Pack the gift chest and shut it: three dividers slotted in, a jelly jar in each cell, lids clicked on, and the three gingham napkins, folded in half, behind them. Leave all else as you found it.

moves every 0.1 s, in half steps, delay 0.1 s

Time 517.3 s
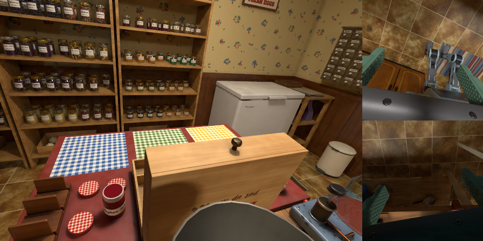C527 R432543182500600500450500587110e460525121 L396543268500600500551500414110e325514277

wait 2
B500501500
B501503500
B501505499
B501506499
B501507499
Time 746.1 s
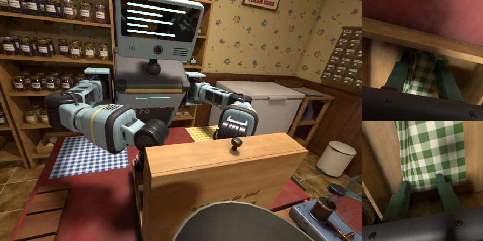C527 R488618342500600499533499406049e418566373 L542618354500600500533499406053e570567426

R503506497 L499506504
R501506496 L499508504
R501506496
hold
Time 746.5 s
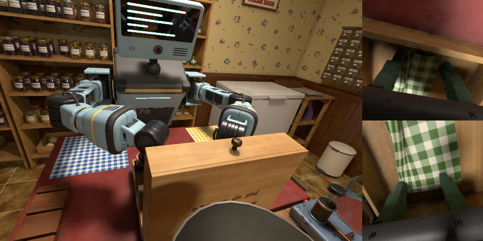C527 R488619342500600500533500406050e419566374 L541618355500600500533500406058e571567426

R500508497
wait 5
R500502497 L500502500500502500500
R500496497 L500498500
R501486499 L500490500
R503476497 L499480501
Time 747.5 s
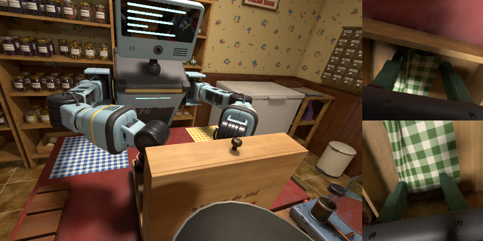C527 R488617341500600500533500406050e419565374 L541617355500600500532500405058e571567427

R505474491499500499500 L497476503497500500500
R507478487496500499500 L497480503496500499500
R507484487496500499500 L500486503
R505490491496500499500 L500490503499500499500
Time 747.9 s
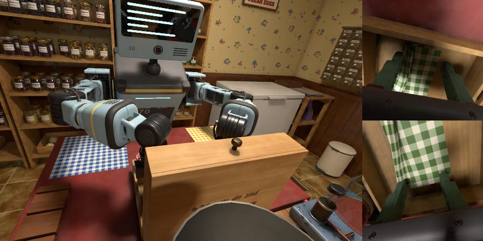C527 R490613339501600498533498406050e420563374 L541613355501600498532498405058e572565427

R503496494 L499494501
hold
hold
hold
R500500500500500500460 L500502500499500501460
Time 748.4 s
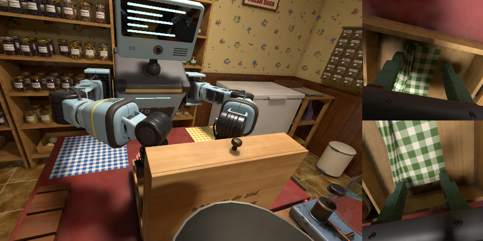C527 R490612338501600496533496406050e421562374 L541612356501600498532497405058e572564428

R500500500500500500460 L500500500499500501460
R501500501500500500462 L500500500500500500460
L500500500
hold
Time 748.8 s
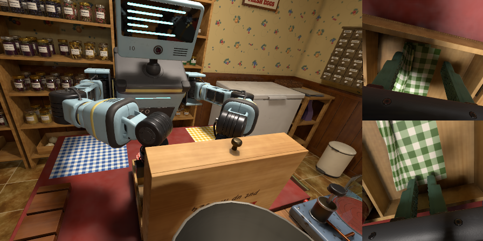C527 R490612338501600496533496406009e421562374 L541612356501600497532497405057e572565428

L500500500500500500460
L500500500500500500471
hold
hold
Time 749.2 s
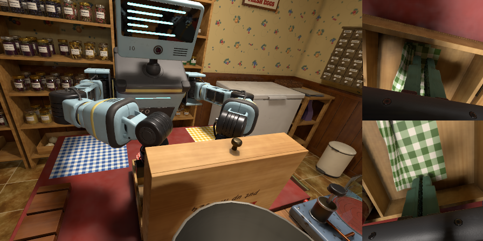C527 R490612338501600496533496406003e421562374 L541612356501600497532497405004e572565428

hold
R499502499 L500502500499500499500
R500504497499500499500 L501504499
R503508494 L501506496496500499500
R505512494496500499500 L500510494496500499500
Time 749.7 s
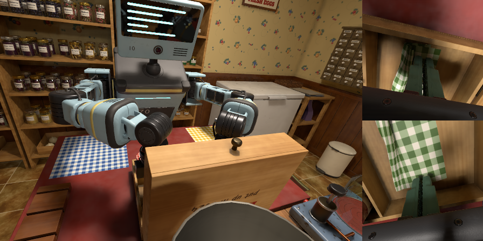C527 R490612338502600496533496406003e421563374 L541612355501600496532496405004e573565428

R504516496 L501514496496500499500
R501518496 L500516497
R500516497499500499500 L501516499
R500512500 L501514499
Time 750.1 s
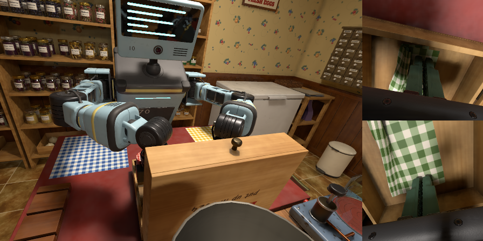C527 R491616337502600494533494406003e421565374 L541615355502600494532493406004e573566428

R500508500 L500508500
hold
hold
hold
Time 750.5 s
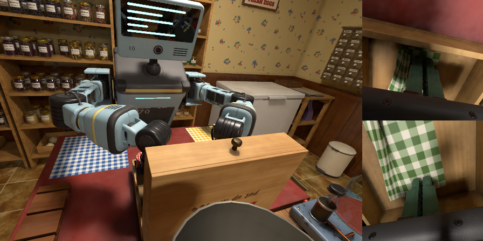C527 R491617337502600494533493406003e421565374 L541617355502600493532493406004e573567428

L500502500
R500502500 L500504500
R500506500 L501506499
R500508500 L501506499
R500506500 L500506500
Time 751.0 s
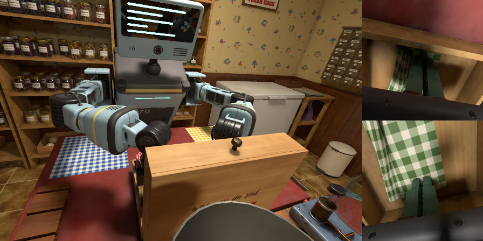C527 R491618337502600494533493406003e421566374 L541617354502600493532493406004e573567428

R500504500
R501506499
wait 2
L501506499499498499500
R501506496 L501506496
R501506493497500500500 L503506494497500500500
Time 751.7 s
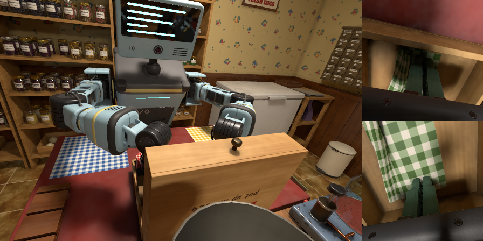C527 R491618337502600493533493406003e421566374 L541617354503600493533492406004e573567428

R504506490494500497500 L504506490493500499500
R504506487493500496500 L505506486491500498500
R505506483491500498500 L508506483491500498500
R505506480489500498500 L508506480490500496500
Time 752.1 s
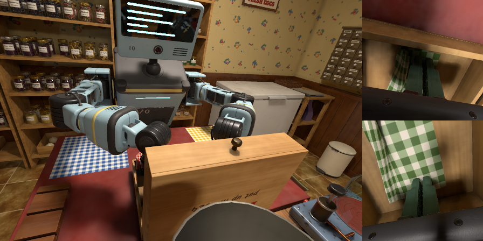C527 R491618335504599490533489406003e420566374 L542617353503599489533488406004e574567429

R506504481490500496500 L508504480488500495500
R506504481490502496500 L506504481488500495500
R505504480490502496500 L508504483490500496500
R505504483490500496500 L509504481490500496500
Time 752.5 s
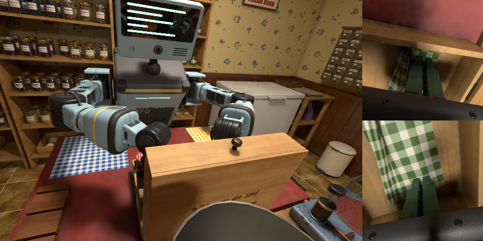C527 R493618331506598482532481407003e420565374 L543617348507598480532479408004e574567429

R505504483491500498500 L506502481490500496500
R504502484491500498500 L506502484491500498500
R504504487 L505502488494498497500
R502504491496500499500 L502504491494498497500
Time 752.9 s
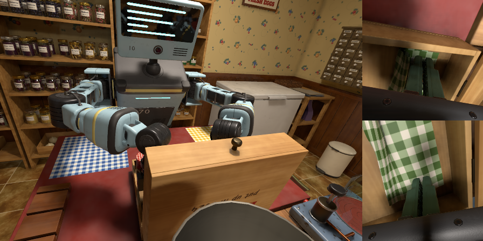C527 R494618328508597476532475409003e420565374 L544617345509596474532473409004e574567429

hold
R500504497
hold
hold
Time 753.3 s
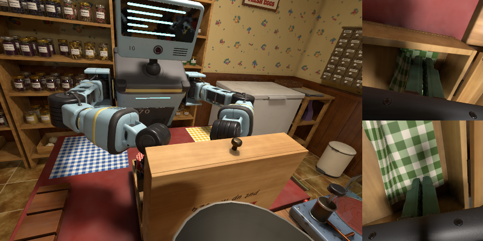C527 R494618327509596474531473409003e420565374 L545617344510595472532470410004e574567429

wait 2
R499506501501500501500 L499506501504502501500
R497506506504500501500 L499506504506502503500
R496508510509500502500 L496508510509500502500
R494508516513500504500 L495508514512500505500
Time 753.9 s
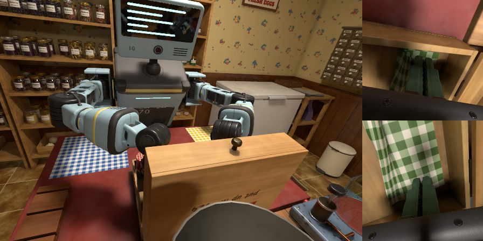C527 R494618328508597476532475409003e420565374 L545617345509596474532473409003e574567429

R492510520514500505500 L494510519514500505500
R492510523514500505500 L492510520517500505500
R492510523516500506500 L492510520517502505500
R492510523517500505500 L492510520516502506500
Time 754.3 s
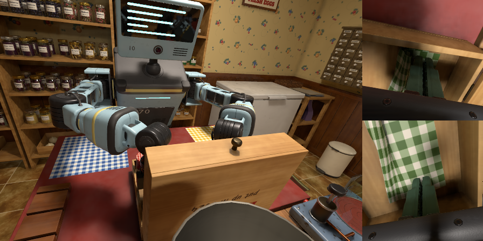C527 R492618333504599487532486406003e421566374 L543617349505599485532485407003e573567428

R492510523514500505500 L492510520516500506500
R492508520514500505500 L494508519514500505500
R496508516512500505500 L493508513511502502500
R496508510507500504500 L496508510509500502500
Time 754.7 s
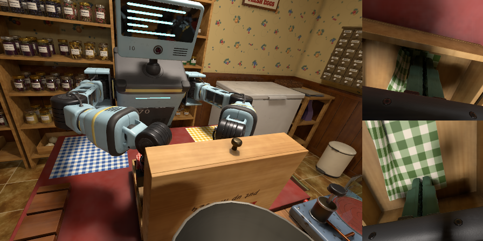C527 R491618337502600496532496405003e422566374 L542617353502600494533494406003e572568427

R497506506
hold
hold
L498504509511502502500
L494504516519502506500
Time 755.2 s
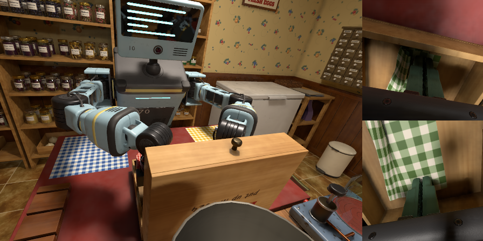C527 R490618337501600498533498405003e422566374 L542618353501600496533496406003e571568427

L493502510514500505500
hold
hold
hold
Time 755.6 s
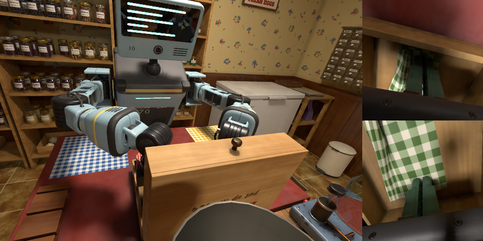C527 R490618337501600498533498405003e422566374 L541617356498600506533506406004e568568425

hold
R500508500504498501500 L500504500500500500500
R500508503509498502500 L500506500
R500508503511500502500
R501508501509500502500 L500508500500500500500
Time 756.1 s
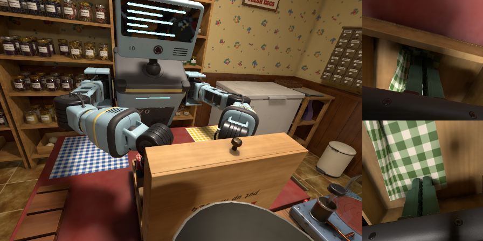C527 R490619338500600502533502406003e424567374 L541617356498600505533505406004e569568425

R501508501506500503500
hold
hold
R500508500503500500537 L501508501500500500536
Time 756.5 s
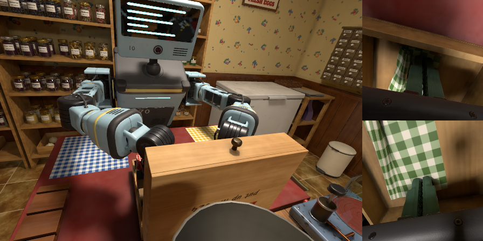C527 R490618338498600505533505406003e426567375 L541618355498600505533505406004e569568425

hold
L501506499
L500508497
hold
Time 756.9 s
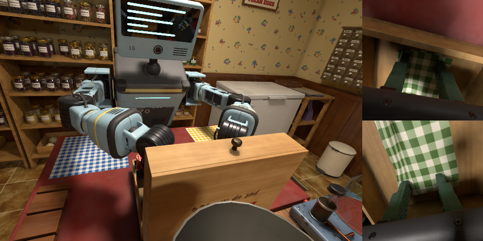C527 R490618338499600505533505406040e426567375 L541617356499600504533504406039e569568426

hold
hold
L501508499
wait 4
R499510499500500500500
hold
R500510497497500500500
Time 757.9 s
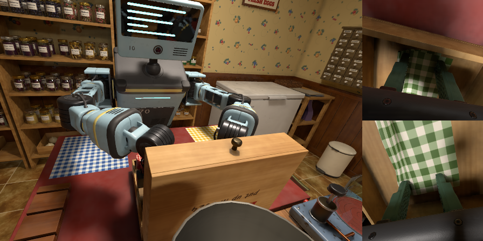C527 R490618338499600504533504406040e425567375 L541617356499600504533504406039e569568426

R500512497497500500500
R499510499497500500500 L501510499500500500500
R499510499
hold
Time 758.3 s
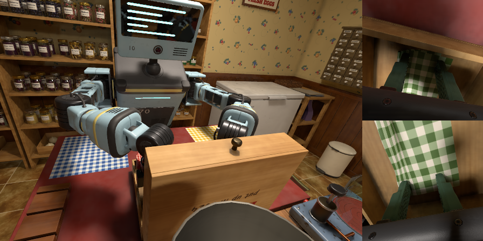C527 R490618338499600501533501406040e424567374 L541617356499600503533504406039e570568426

hold
hold
R499510499503500500526 L500510500503500500527
hold
L501508499
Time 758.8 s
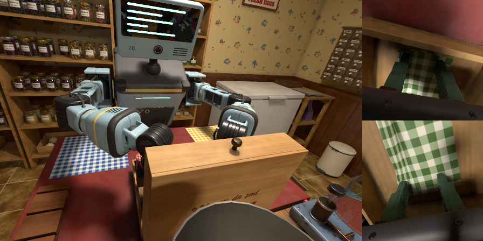C527 R490618338500600501533501406051e424567374 L541617356499600503533503406046e570568426

L501510499501500501500
L501510499
hold
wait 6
R501504499503500503500 L503504500
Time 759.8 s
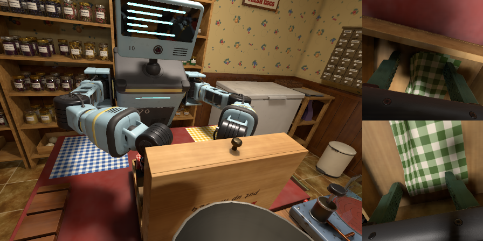C527 R490618338500600501533501406066e423567374 L541617356499600503533503406066e570568426

R501496499 L503498500
R501490499 L501492499500500500500
R500486500503502500500 L500486500
R499488501
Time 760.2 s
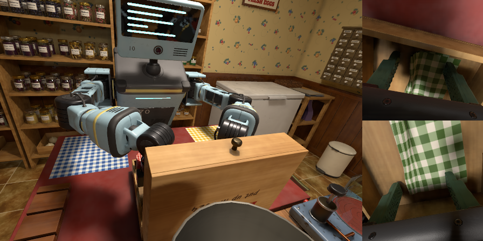C527 R490617338499600502533503406066e424566374 L541616355499600503533503406066e570568426

R500496500
L500500500
hold
R500500500500500500476 L500500500500500500468
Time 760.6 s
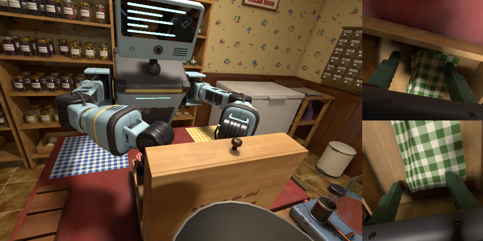C527 R490616338499600503532503405066e425566375 L541615356499600503533503406066e570567426

hold
hold
hold
hold
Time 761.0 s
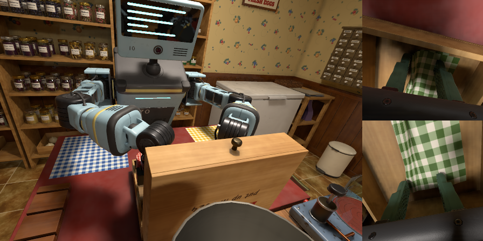C527 R490616338499600503532503405042e425565375 L541615356499600503533503406034e570567426

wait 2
R500498497 L499498499
R500496494 L500496497499500499500
R501500493497498500500 L500500497
R500508494 L501508499
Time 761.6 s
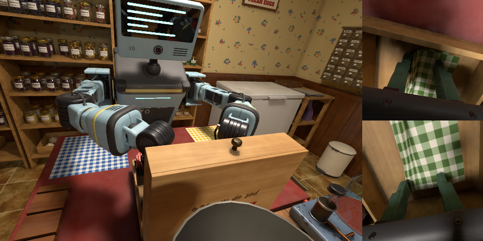C527 R490616337499600503533503405042e425565375 L541615355499600503533503406034e570567426

R500512497 L500510500
R499512499 L500510500
R500506500
hold
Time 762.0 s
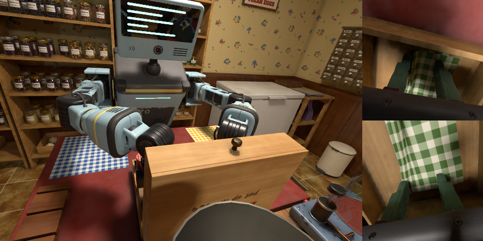C527 R490618336499600502533502406042e425566375 L541617355500600502533502406034e570568426

hold
hold
R500502500 L500502500
R500506500 L500506500
R500510500 L500510500
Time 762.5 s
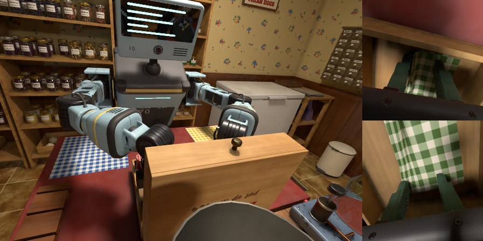C527 R490618336499600502533502406042e425566375 L541617355500600502533502406034e570568426

R500510500 L500510500
R500512500 L500510500
L500512500500500500500
R500514500
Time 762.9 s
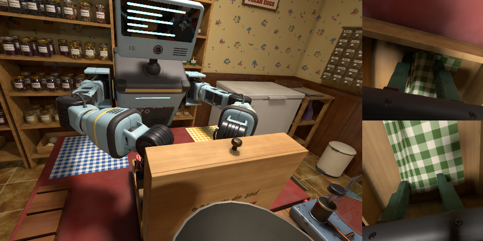C527 R490618336499600501533501406042e425567375 L541618355500600501533501406034e570568426

hold
hold
R500512500
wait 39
R500514500500500500500
hold
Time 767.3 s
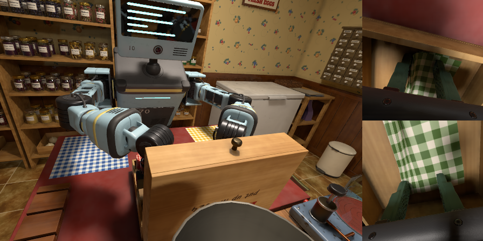C527 R490619336499600500533500406042e425567375 L541618355500600501533501406034e571568426

R500512500
hold
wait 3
R500512500501500501520
hold
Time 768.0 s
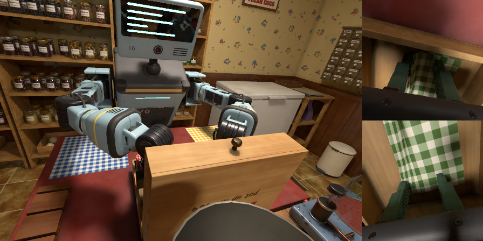C527 R490619336500600500533500406042e424567374 L541618355500600501533501406034e571568426

hold
hold
hold
hold
hold
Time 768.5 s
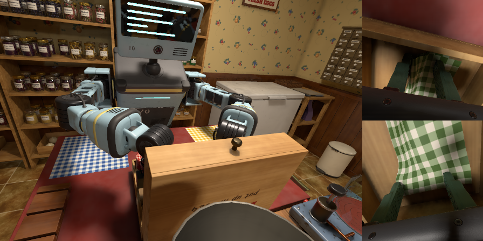C527 R491619337500600500533500406061e424567374 L541618355500600501533501406034e571568426

hold
hold
L501504499
hold
L500502500
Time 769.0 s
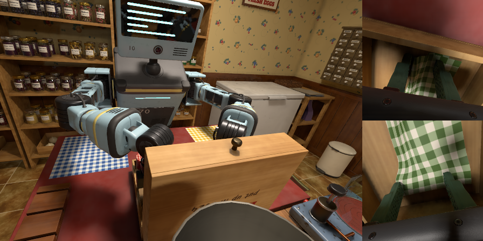C527 R491619337500600500533500406061e424567374 L541618355500600501533501406034e570568426

L500496500
L501492496
L502492491
L504498490
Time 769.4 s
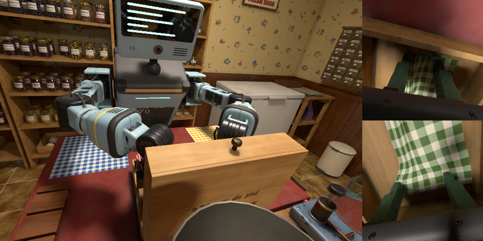C527 R491619337500600500533500406062e424567374 L541616355500600502533502406034e570568426

L505506491
L504510496
L503512497
L500510497
